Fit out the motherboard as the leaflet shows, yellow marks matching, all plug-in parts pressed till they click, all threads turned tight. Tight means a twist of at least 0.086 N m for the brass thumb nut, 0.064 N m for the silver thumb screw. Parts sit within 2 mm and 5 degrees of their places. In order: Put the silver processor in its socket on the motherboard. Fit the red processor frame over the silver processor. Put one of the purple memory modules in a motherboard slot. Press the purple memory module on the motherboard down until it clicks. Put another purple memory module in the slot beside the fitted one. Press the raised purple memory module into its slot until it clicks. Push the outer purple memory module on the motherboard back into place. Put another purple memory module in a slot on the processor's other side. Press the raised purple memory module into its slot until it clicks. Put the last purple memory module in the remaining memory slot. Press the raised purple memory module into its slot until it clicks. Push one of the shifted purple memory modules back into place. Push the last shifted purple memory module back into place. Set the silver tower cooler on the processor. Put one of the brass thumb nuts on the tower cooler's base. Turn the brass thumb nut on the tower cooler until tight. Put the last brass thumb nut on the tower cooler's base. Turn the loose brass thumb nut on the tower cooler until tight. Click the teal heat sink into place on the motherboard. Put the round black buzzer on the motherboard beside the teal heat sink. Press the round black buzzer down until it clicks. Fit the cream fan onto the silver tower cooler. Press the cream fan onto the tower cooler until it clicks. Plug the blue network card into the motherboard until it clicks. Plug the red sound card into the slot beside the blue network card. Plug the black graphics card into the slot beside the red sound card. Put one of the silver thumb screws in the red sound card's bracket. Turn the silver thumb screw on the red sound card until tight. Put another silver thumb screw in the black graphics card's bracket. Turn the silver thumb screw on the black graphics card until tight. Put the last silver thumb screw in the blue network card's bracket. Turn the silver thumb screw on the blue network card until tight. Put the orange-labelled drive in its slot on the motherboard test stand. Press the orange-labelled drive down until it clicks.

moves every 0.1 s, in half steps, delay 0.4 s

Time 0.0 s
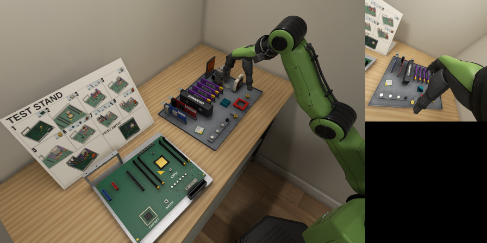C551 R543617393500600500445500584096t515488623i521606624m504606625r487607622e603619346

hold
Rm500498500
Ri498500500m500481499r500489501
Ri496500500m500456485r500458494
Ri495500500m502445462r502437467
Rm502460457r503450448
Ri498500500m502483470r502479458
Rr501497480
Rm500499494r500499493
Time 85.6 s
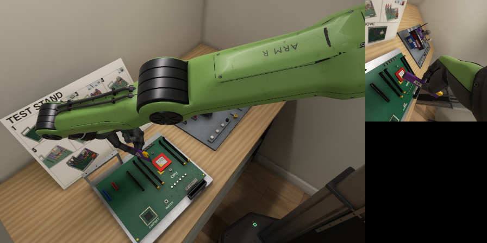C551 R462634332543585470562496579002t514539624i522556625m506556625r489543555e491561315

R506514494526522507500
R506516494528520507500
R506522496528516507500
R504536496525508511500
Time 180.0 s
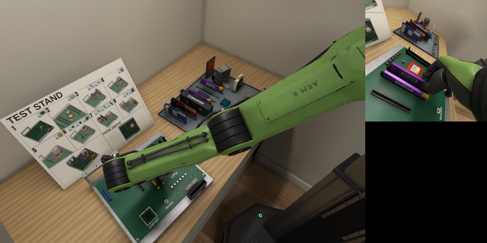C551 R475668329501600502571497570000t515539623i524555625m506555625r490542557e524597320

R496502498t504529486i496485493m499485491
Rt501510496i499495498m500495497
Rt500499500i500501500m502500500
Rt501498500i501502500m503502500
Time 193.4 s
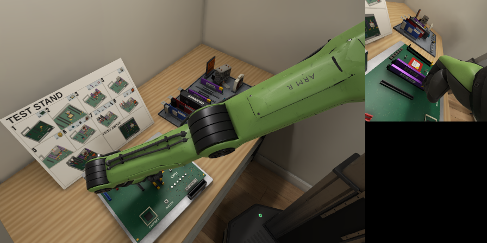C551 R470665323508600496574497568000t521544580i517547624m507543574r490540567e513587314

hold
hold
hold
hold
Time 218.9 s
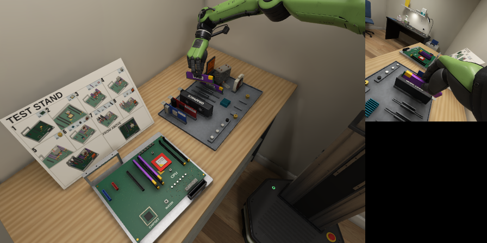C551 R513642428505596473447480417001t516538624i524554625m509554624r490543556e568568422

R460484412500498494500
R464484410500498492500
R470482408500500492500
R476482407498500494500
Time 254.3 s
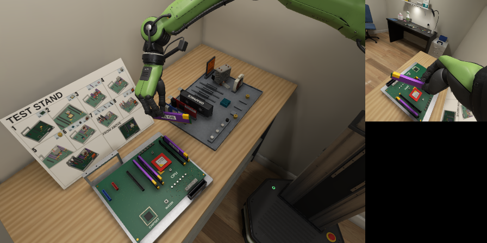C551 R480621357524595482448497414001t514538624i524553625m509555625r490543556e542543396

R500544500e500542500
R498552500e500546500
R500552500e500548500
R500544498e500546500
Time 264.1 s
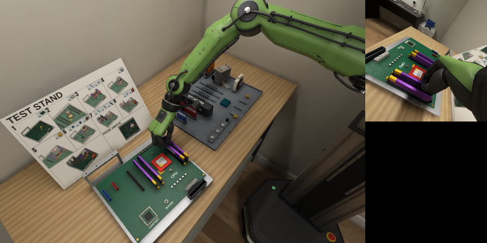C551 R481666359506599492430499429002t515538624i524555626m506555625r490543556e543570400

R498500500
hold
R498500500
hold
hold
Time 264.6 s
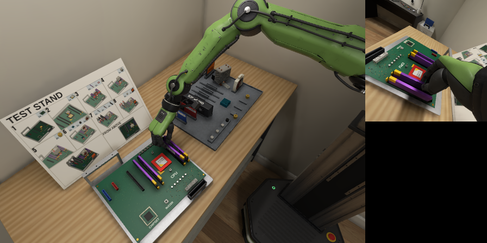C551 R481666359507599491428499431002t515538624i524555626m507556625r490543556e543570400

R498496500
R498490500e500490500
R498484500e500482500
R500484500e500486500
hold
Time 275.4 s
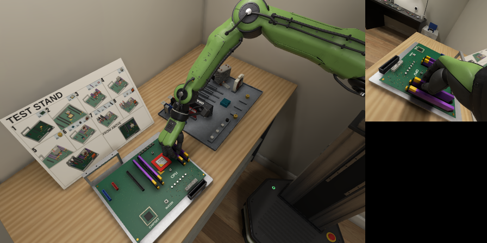C551 R491669348513598484431497428000t515539624i523555626m507554625r490543556e544572401

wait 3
R506512508498500498500
hold
hold
R504510506500498498500
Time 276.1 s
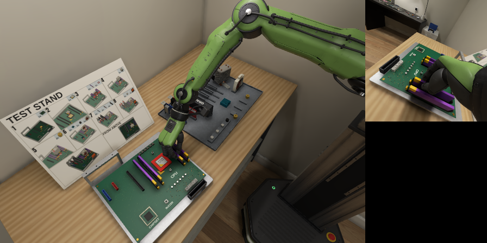C551 R491669349513598484431497428000t515539624i523555626m507554625r490543556e544572401

hold
hold
R502510504
R500508502502502500500
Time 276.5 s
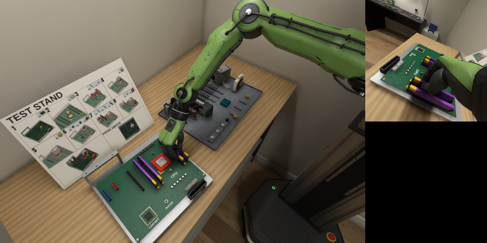C551 R491668349514598483431497428000t515539624i523555626m507554624r490543556e544573402

R496506500504504500500
R494506498
R494506498504502502500
R496506500504502502500
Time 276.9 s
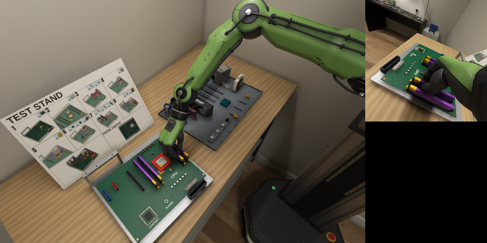C551 R491668349514598483431497427000t515539624i523555626m507554624r490543556e544573402

hold
R498506502502502502500
hold
hold
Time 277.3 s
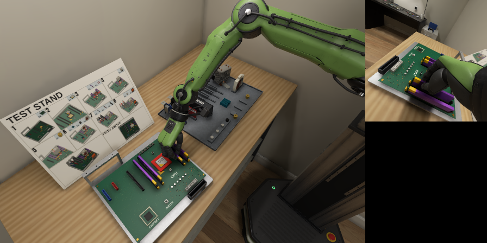C551 R490669348513598485430498429000t515539624i523555626m507554625r490543556e544572400

hold
R498504504498500498500
R500504508496498498500
R502506510496498498500
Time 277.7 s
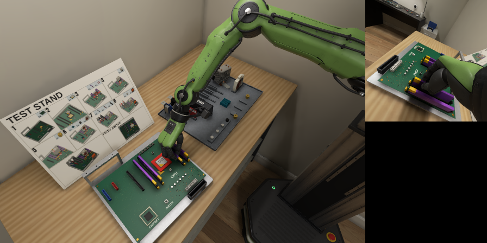C551 R490669348512598486430498429000t515539624i523555626m507554625r490543556e543571400

R504506510
R504508510
R504510508
R502512508
R502514508502502500500
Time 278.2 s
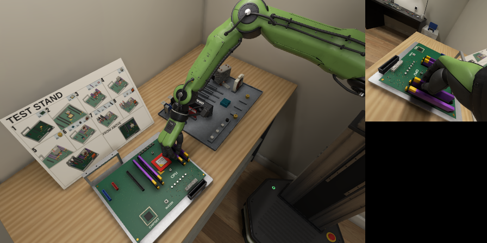C551 R490669348513598484430498428000t515539624i523555626m507554625r490543556e544572400

hold
hold
hold
R500508504
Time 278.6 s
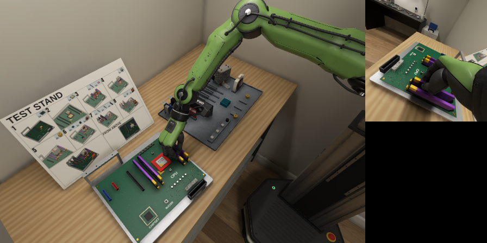C551 R491669349513598484431498428000t515539624i523555626m507554625r490543556e544573401

R496504500502502500500t503530485i497482492m498485492
R496504500t501511496i499494498m499495498
Rt500499500i498501500m501501500
R500502502t499499500i496503500m501503500
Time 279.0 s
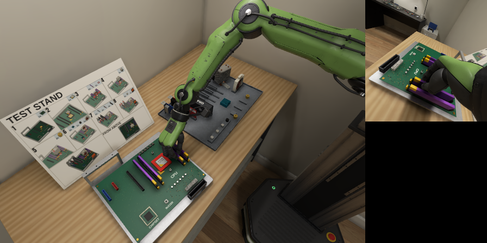C551 R491669349513598484430498429000t515539624i523555626m507554625r490543556e544573401

R500502502500498500500t499499500i499503500m501503500
R500500502498498498500i499502500
R498494502496498498500m501500500
R498486500494496496500m500499500
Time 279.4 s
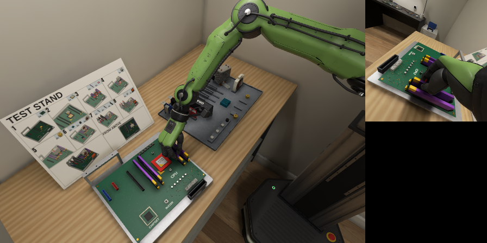C551 R490669349512598485429498429003t516537624i524555626m506555625r490543556e544572401

R498480500494494494500t499500499
R498472500492492490500
R498468500490490490500
R500476500r500499504
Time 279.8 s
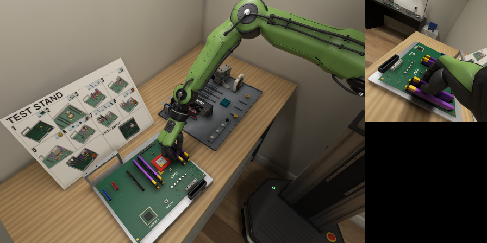C551 R490669349513598484430498429007t516536624i523558626m507558625r490543556e544572401

R502490500498498496500t500500501i501500499m499501500r500498506
Rr500497507
R500502500i501500500r500499505
R498502504498500500500t500495500i501505500m500505500r500500504
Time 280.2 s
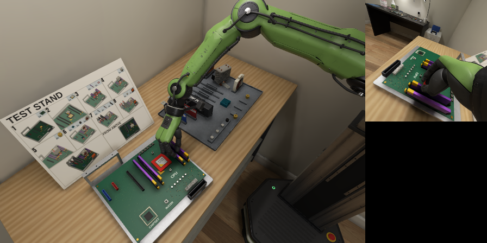C551 R490664349521596480434498425006t515536623i522558626m507557625r490543556e544571400

R499504520496506494500t500487500i500513500m500514500
R500506532493512488500t500484500i500516500m500516501
R501504526494510490500
R500504510498504496500m500505500
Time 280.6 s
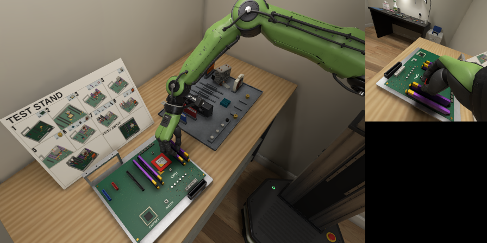C551 R490662349522595479435499424007t515536624i523558625m506557625r490540563e544571400

R500512498504502502500
R502520496508500508500
R502522498510500510500
R502520500508500508500
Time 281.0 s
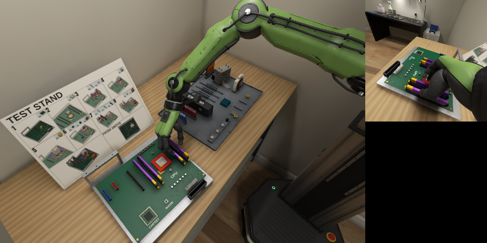C551 R490663354526593474430500428037t515521624i524574626m506573626r490541566e545573403

R502514498506502506500
R502510498506500506500
R500506500504500504500
hold
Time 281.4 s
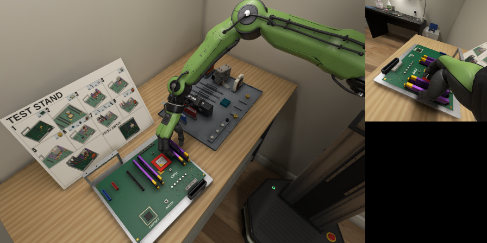C551 R490667353522595478430500428041t515519624i524575626m506575625r490541566e545574402

hold
hold
Rt500506500i500495500m500495500
hold
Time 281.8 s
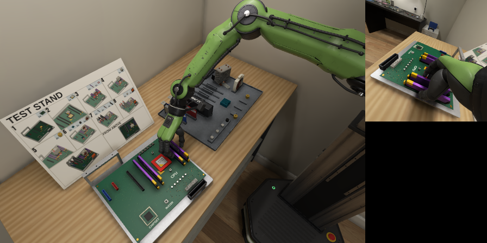C551 R490669353518597481430500429041t515519624i524575626m506575625r490541566e545574402

Rt500505500i500494500m500495500
Ri500498500m500499500
Rt501507498i500497499m500498499r500500498
Rt501511497i499496498m500496498r500500497
Ri499496499r500500497
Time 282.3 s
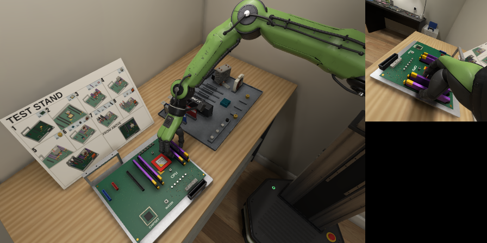C551 R490669354518597481430500429033t515523624i524571626m506571625r490541566e545574402

Rt500507499i499495499m500496499r500500497
Rr500500497
Ri500496500m500497500r500500497
Rt499492502i501504501m500503502r500499505
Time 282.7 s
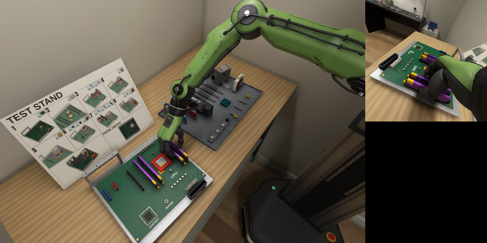C551 R490669354518597481430500429025t515528623i524568625m506568624r490541564e545574402

Rt499490502m500504502
Rr500500505
Rt500494500i500505500m500505500
hold
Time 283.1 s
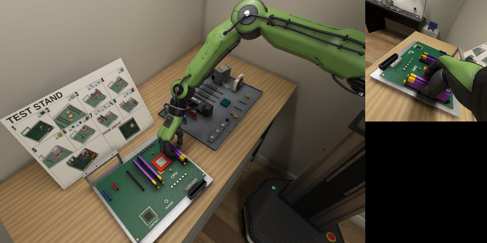C551 R490669354518597481430500429016t515533623i523564624m506565624r490541560e545574402

hold
hold
hold
R500498500
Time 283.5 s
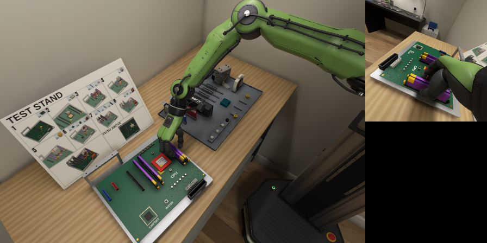C551 R490669354518597481430500429031t514523625i524569625m506569626r490540566e545574402

R498492500496500498500
R494480498494498494500
R490476492
R485484483504500502500
R483494481508502508500
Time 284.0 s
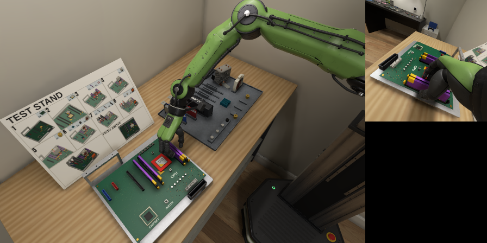C551 R490669354519596481430500429036t514521624i524572625m507572625r490540566e545574402

R487500483508502508500
R492500490506502506500
hold
hold
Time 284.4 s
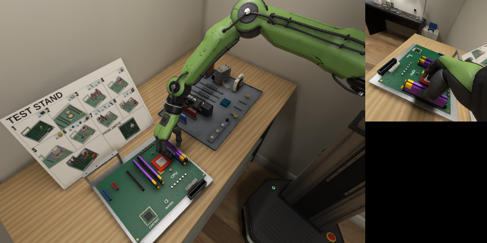C551 R488665351519596481430500429036t514521624i524572625m507572625r490540566e544572401

hold
R500500498
hold
hold
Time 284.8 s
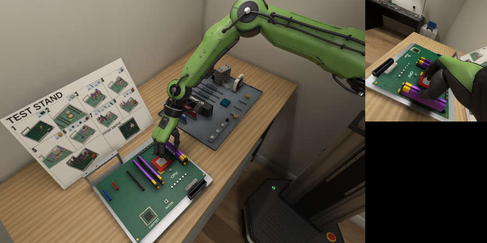C551 R486665350515598484429500429037t515521624i524572625m507572625r490540566e543570398

hold
R498502498502500502500t501501500
R498506498504500504500
R500506498504500504500
R502506498
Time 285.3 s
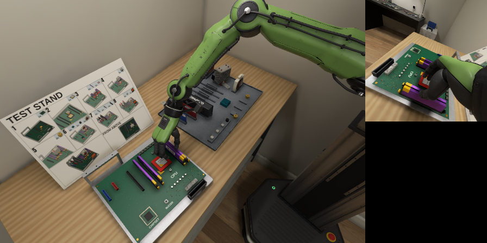C551 R486665350515598484429500430037t515521624i524572625m507572625r490540566e543570398

R502506502
R504506504496500498500t500502500
R506506506494500496500t499503500
R508504506494498496500
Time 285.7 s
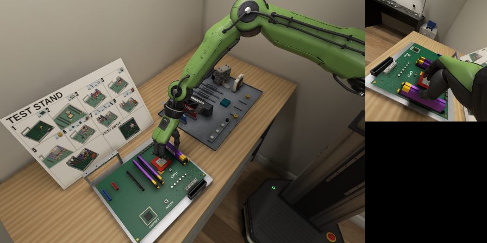C551 R486666349513598486429500430037t515520624i524572625m507572625r490540566e542569398

hold
R504504502
Rt499499500
Rt499498500
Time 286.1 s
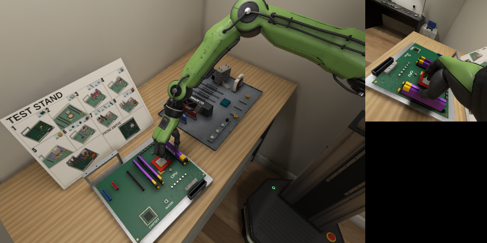C551 R486666350515598485429500429035t515523624i524572625m507572625r490540566e542570398

hold
R504504502t499497501
R506504504498500498500
Rt499497501
R504504504496500498500t499496501
hold
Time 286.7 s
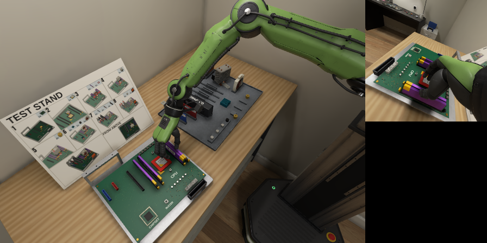C551 R487666350516597484430500429034t515523624i524572625m507572625r490540566e543571399

hold
R504504502t498495500
hold
hold
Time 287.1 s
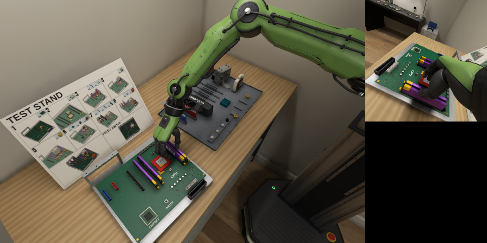C551 R487665351517597483430500429034t515523624i524572625m507572625r490540566e543571399

hold
hold
hold
R504504502498500498500
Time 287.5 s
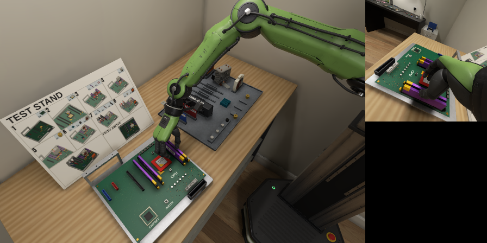C551 R487665351517597483430499429035t515522624i524572625m507572625r490540566e543571399

R506502504
R504502504
Rt499497501
hold
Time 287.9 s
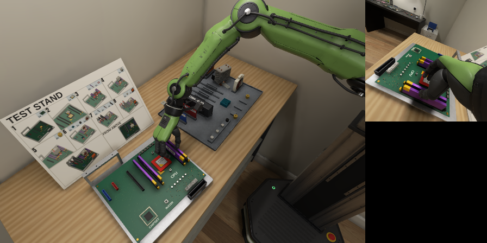C551 R487665351517597482430499429036t515521624i524572625m507572625r490540566e543571399

hold
R500500500498500498500t499499500
R500498500
R500498498t500499500
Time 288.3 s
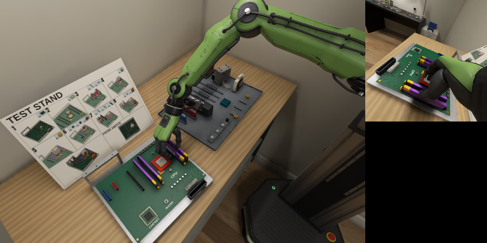C551 R488666351518597482430500429037t515520624i524572625m507572625r490540566e543571400

R498496496
R494496492504500504500t500501500
R490498490508502508500
R492504490508502508500t501503499
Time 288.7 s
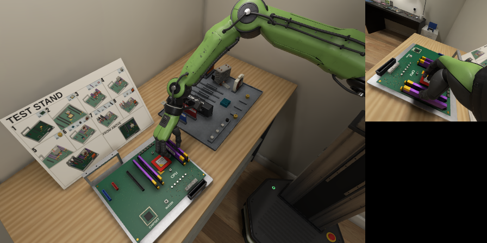C551 R487665351519596481430500429038t514520625i524572625m507572625r490540566e543571400

R496506492506500506500
R498506496504500504500
R498506498504500504500t500503500
Rt500504500
